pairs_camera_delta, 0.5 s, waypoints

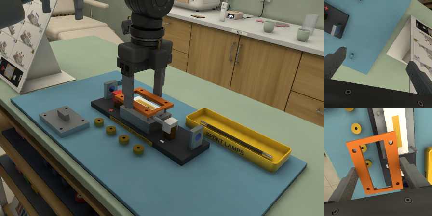R -40 -25 631, -7 88 47, 70 -29 65, 75. L -269 -261 778, -7 88 48, -87 -29 40, 110. Camera 1258, 7 -88 -48

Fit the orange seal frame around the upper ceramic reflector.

R: position x=+2 y=-21 z=+63 rotation rx=+0.4 ry=+0.2 rz=-0.3 grip=-8 | L: position x=+0 y=+0 z=+0 rotation rx=+0.0 ry=+0.0 rz=+0.0
